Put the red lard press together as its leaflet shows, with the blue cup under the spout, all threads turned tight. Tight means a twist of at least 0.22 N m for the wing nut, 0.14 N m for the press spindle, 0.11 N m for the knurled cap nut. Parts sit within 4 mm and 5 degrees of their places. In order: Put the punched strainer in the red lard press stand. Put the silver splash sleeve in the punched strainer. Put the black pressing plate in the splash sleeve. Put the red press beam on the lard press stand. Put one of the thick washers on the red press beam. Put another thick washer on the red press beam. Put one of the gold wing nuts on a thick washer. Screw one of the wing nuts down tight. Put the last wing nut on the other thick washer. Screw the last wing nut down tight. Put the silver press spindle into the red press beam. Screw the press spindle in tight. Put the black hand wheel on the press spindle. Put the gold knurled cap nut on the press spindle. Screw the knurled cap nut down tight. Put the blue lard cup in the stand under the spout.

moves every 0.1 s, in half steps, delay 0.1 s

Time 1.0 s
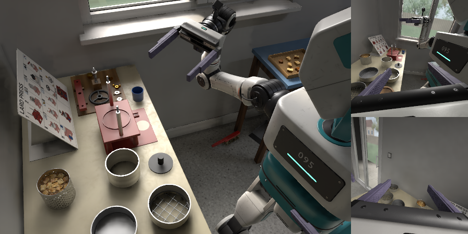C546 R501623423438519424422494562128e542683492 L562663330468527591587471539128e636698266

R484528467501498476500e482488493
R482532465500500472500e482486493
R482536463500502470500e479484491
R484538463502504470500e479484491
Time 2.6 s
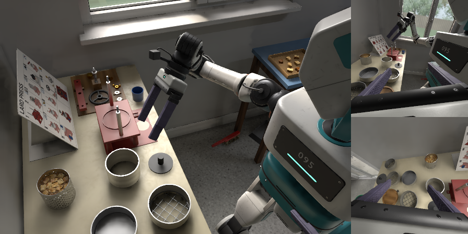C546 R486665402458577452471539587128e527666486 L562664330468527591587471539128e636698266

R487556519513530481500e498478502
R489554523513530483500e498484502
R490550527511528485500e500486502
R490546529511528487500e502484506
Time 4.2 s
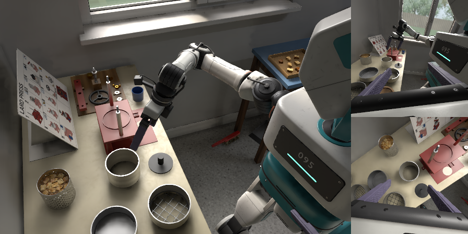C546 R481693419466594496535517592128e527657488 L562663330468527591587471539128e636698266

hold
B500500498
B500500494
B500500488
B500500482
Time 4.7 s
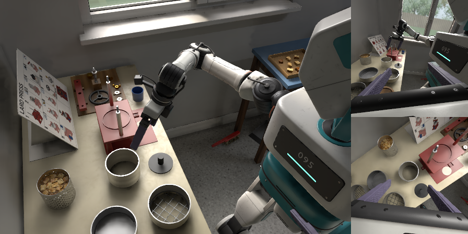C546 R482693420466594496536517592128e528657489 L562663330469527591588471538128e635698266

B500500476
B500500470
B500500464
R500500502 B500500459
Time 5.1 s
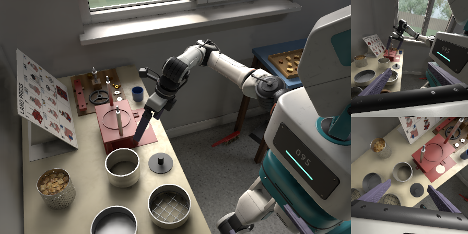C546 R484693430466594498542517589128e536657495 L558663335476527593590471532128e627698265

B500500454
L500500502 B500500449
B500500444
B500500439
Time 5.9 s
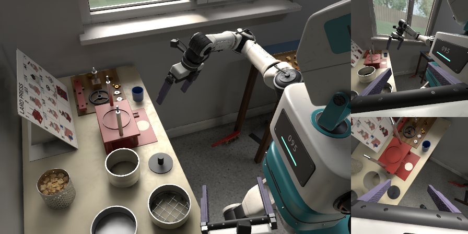C546 R507693474467594510569517570128e577657518 L544663359508527596596471500128e586698271

B500500422
B500500420
R500500500500502500500 B500500419
B500500417
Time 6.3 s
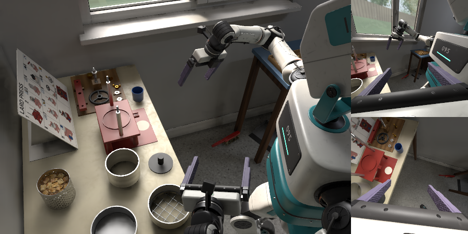C546 R530693498470594517584517552128e609657525 L540664379530527591593471478128e560698283

R500500500500500500500 L500500500500500500500 B500500416
B500500415
B500500415
B500500416
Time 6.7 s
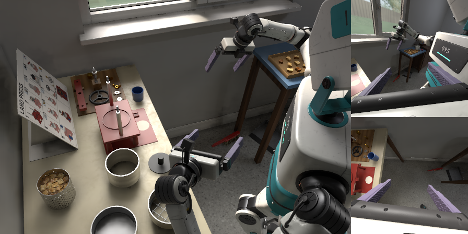C546 R562693518476594524594517528128e645657524 L541664400553527580584471455128e536698302

B500500417
B500500417
B500500419
B500500421
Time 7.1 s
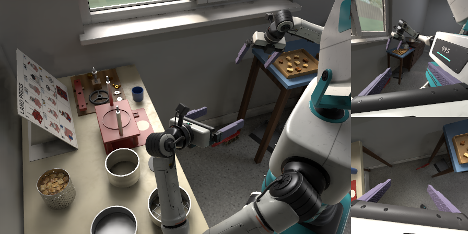C546 R597693530482594530598517504128e679657514 L547664420571527564570471435128e517698327

B500500424
B500500426
B500500430
B500500433
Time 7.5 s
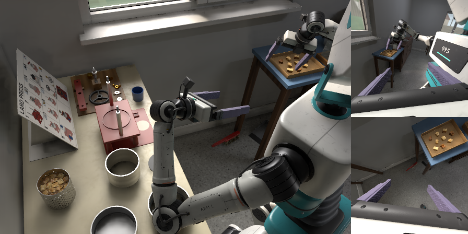C546 R631693532490594533597517480128e707657497 L557664437585527546553471420128e506698354

B500500437
B500500441
B500500446
B500500451
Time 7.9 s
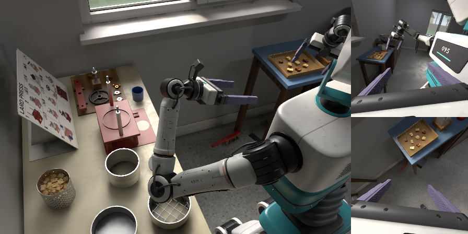C546 R659693527496594534591517462128e727657479 L568664449592527529536471411128e502698377

B500500456
R498500500 B500500461
B500500467
B500500473
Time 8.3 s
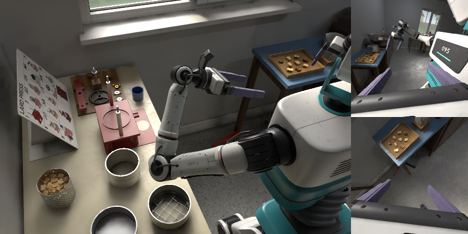C546 R678693521501594534585517450128e739657464 L577664456595527516524471407128e502698394

B500500478
L498500498 B500500484
R498500502 B500500490
B501500496
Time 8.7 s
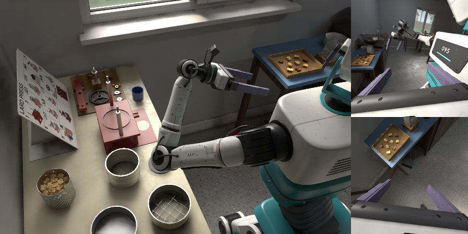C546 R687693517504594534581517444128e744657456 L582664459596527509517471406128e502698402

B508500500
B520500501
B535500500
B547500500
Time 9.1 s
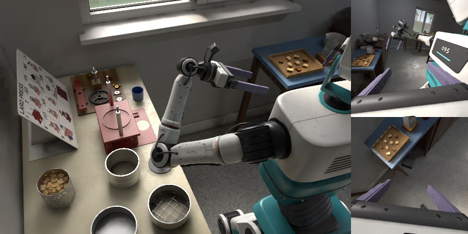C546 R687692520504594534581517444128e743657459 L581663462596528509517472406128e501698406

B556500500
B559500500
B559500500
B554500500
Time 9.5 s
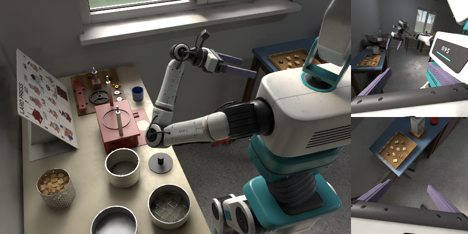C546 R680693542504594534581517444128e736657481 L574664485596527509517471406128e495698428

B546500500
B534500500
B520500500
B507500501
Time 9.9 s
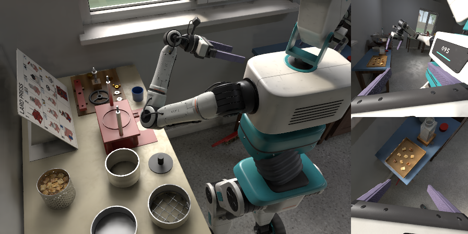C546 R674693562504594534581517444128e730657501 L568664505596527509517471406128e488698448

B501500505
B502500511
B505500518
B508500524
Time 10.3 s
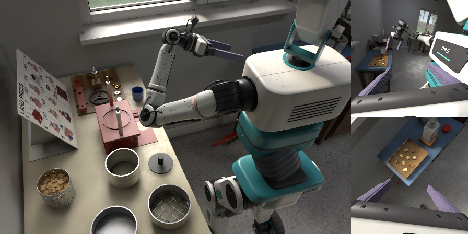C546 R671692565503594534582517445128e728657505 L567663506596527510518471406128e488698448

R498500500500498500500 L498500500 B510500531
B512500537
B514501543
B515501549
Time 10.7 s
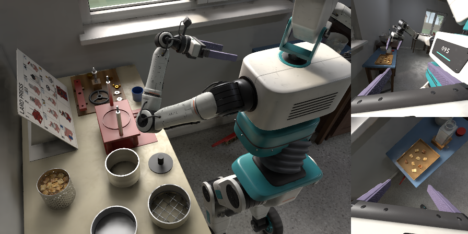C546 R658693574500594534587517453128e720657519 L559663506594528519527471408128e485698441

R498500500 B516501554
B518501559
B520501564
B521501569
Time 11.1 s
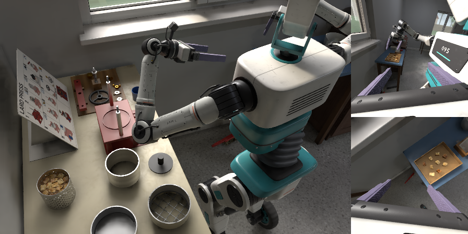C546 R631693587494594534593517468128e702657543 L545663503590528534542471414128e483698427

R498500500 B521501572
L500500498 B522502575
L500500498500498500500 B523502578
B524502580
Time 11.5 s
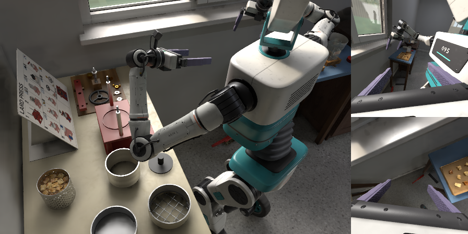C546 R594693597487594532598517489128e672657569 L528663496580527553559471425128e484698409

L500500500500500500500 B525502582
L500500500 B525502583
B525502584
B525502584
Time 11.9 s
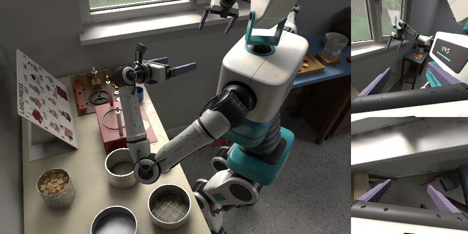C546 R549693598480594527598517514128e632657591 L510663484564528572577471443128e490698388

B525502583
B525502582
B524501580
B523501578
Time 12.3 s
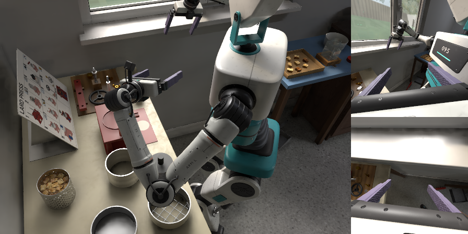C546 R505693587474594521591517538128e586657602 L496663467544528586589471464128e501698370

B523502576
B522502573
B521501569
B519501565
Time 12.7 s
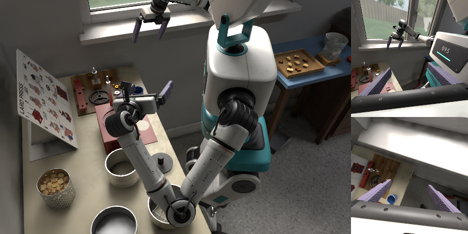C546 R468693568469594515580517558128e544657601 L487664450523527593595471485128e514698356

B518501560
B517501555
B515501550
R500500502 L500500502 B513500544
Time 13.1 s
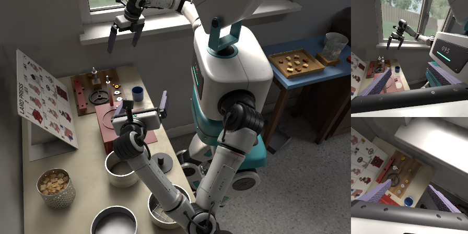C546 R442693547467594509568517572128e511657594 L483664434505527596596471503128e528698347

B511500538
R502500502 B510500532
B508500526
B506500519
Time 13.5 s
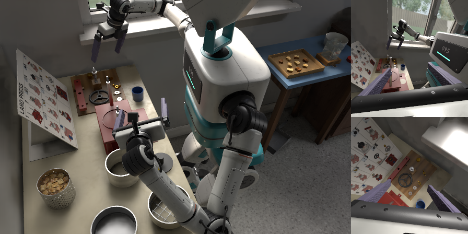C546 R428693532466594505558517579128e491657586 L482664424494527596595471515128e537698343

R500500502 B504500512
L500500502500502500500 B502500505
R500500502
hold
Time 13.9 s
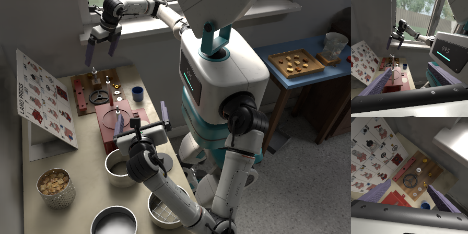C546 R424693526466594503555517582128e484657583 L482664421490527596594471518128e539698342

hold
hold
hold
R500492500e500492500 L500492500e500492500
R500476500e500476500 L500476500e500476500
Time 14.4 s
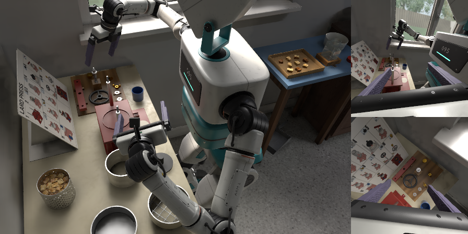C546 R424693526466594503555517582128e485657583 L482664421491527596594471517128e539698342

R500462500e500462500 L500462500e500462500
R500454500e498458500 L500456500e498456500
R500456500e498458500 L500456500e498456500
R500464500e502460502 L500464500e502462500
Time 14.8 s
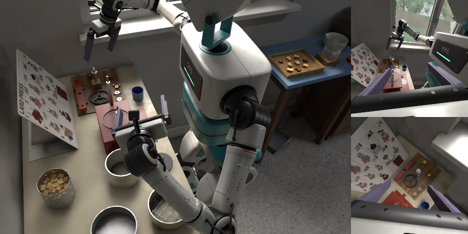C546 R424685527466594503555517582128e484650583 L482656421491527596594471518128e539691342

R500480500e502474502 L500480500e504478502
hold
hold
hold
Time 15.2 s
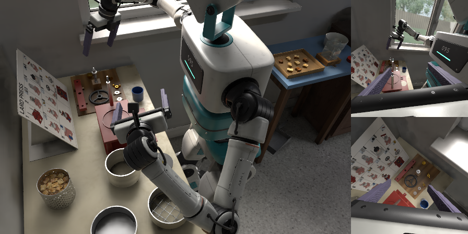C546 R424680527466594503555517582128e485644583 L482651421491527596594471518128e539686342

hold
hold
B500500494
B499500479
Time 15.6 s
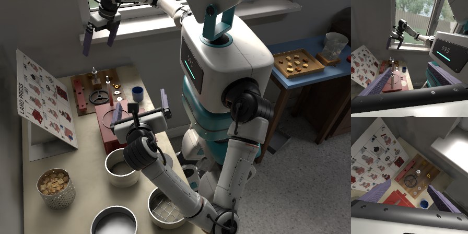C546 R424680527466594503555517582128e485644583 L482651421491527596594471517128e539686342

R500500502 B498500462
B497500449
R502500502 L500500504 B497500446
L500500502 B497500451
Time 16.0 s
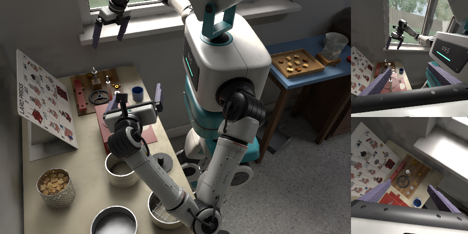C546 R434680543466594508565517574128e498644590 L478651431503527596596471506128e528686344

R500500500 B498500465
B499500484
R498500496 L500500496
R498500496
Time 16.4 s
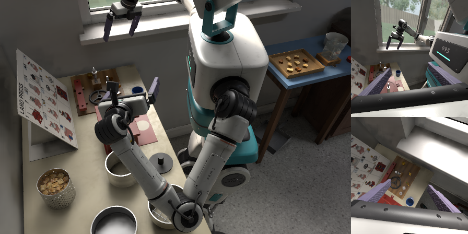C546 R442680553467594510571517568128e514644595 L476651438511528596596471497128e516686348

hold
hold
R500520496502492500500 L485514491496498496500
R499544488506482498500 L469530480488496493500
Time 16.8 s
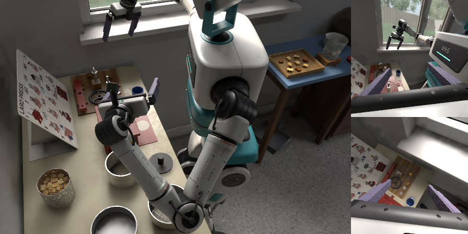C546 R441681552467594510570517569128e513644595 L476651437510528595596471498128e516686348

R499570482512462497500 L448550467477490487500
R499590478516446495500 L429568454467484482500
R501596478518444495500 L416580445459478479500
R501588476516448497500 L410586439452472475500
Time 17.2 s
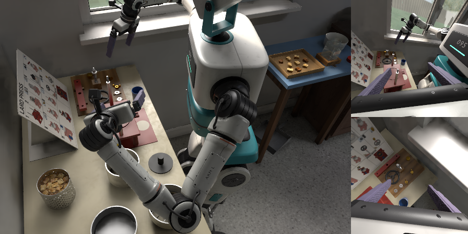C546 R441697548467594509546507589128e514646596 L463664429506545589591461513128e514681346

R501564482510464497500 L408588436448464475500
R499542490506480500500 L408586434445456477500
R500520496502492500500 L408584434445452481500
R500506498500498500500 L408582434447450487500
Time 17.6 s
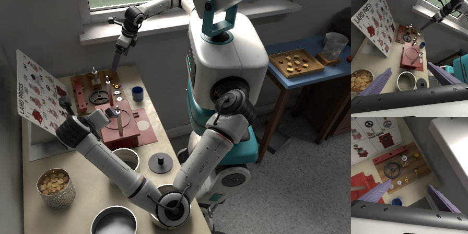C546 R441710545467594508524500597128e514649595 L443683415496575566574459552128e506672345

R500500500 L408582434451446491500
L408580432454446497500
L408578432458448501500e468502532
L410576435464452504500
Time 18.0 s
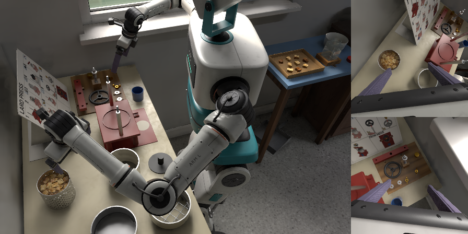C546 R441710545467594508523500597128e514650595 L423701400482594530544480587128e498667349

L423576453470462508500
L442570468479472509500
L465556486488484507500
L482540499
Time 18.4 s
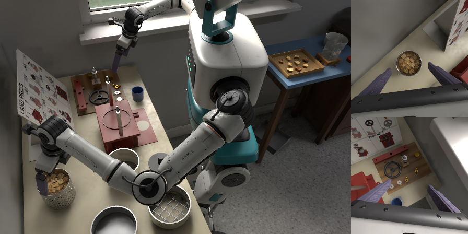C546 R441710545467594508524500597128e514650595 L408716391474596507520499598128e493668356

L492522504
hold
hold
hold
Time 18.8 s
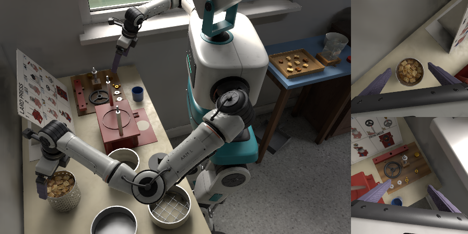C546 R441710545467594508524500597128e514650595 L407720391473596506520500598128e492670358

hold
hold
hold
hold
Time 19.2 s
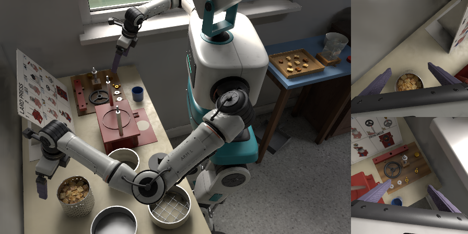C546 R441710545467594508524500597128e514650595 L407720391473596506520500598128e492670358

hold
L516494495500498500500
L533486490
L557476482500496500500
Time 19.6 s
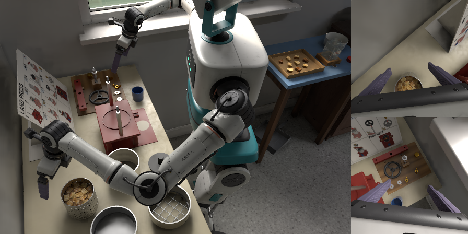C546 R441710545467594508524500597128e514650595 L409719390473596505519500598128e493670357

L575470475500492500500
L582468473500492500500
L579472475500492498500
L553496483
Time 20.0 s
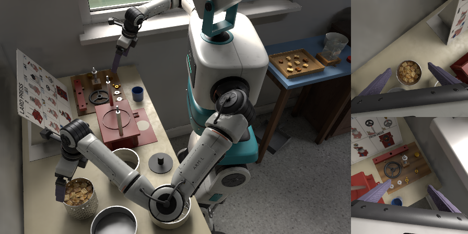C546 R441710545467594508524500597128e514650595 L425713385472596504514500599128e504670346

L525520490500496498500
L506532498
L496530500
L494520502
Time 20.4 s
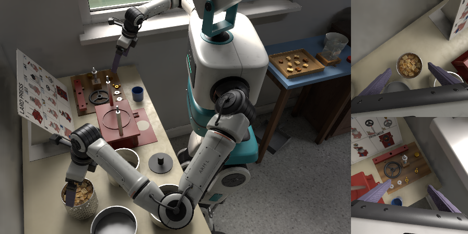C546 R441710545467594508524500597128e514650595 L430717383472596503511500599128e510671342

L498506500
hold
hold
L500516498
L500534496
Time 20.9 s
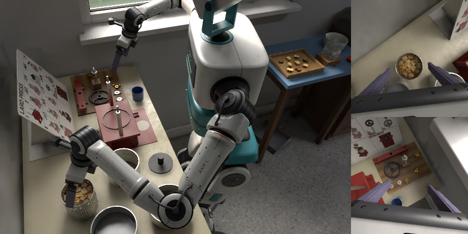C546 R441710545467594508524500597128e514650595 L429718383473596503511500599128e509671342

L496546496
L490550499
L486552503
L484550503
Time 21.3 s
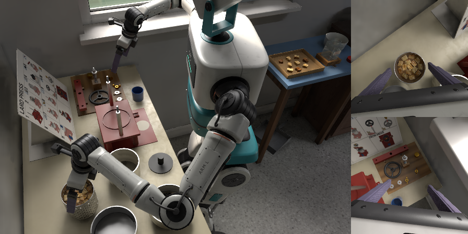C546 R441710545467594508524500597128e514650595 L428727383473596503511500599128e511674343

L488538503
L494524500
L498510500
hold
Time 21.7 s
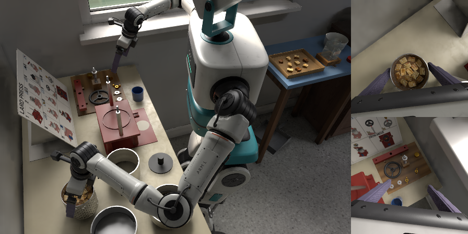C546 R441710545467594508524500597128e514650595 L426736383473596503511500599128e510677345

hold
hold
L500500500502500500467
hold
hold
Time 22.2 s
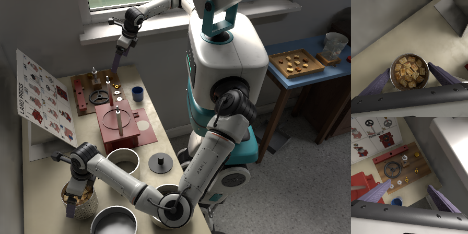C546 R441710545467594508524500597128e514650595 L426736383473596503511500599128e510677345

hold
hold
hold
L498488500
L498470500
